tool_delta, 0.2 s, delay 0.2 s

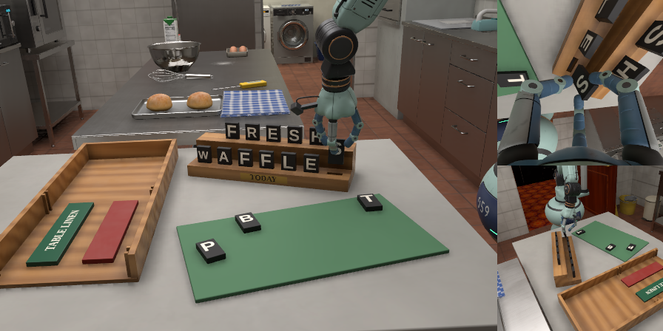R 187 374 1044, 7 96 26, 31 -26 91, 33, tips 0 -21 145, 23 11 146, -25 11 146. Base. Camera 481, -2 37 93, 100 4 0

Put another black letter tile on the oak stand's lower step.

R499488511502506506485t500500500i494499498m506499498 B500500500
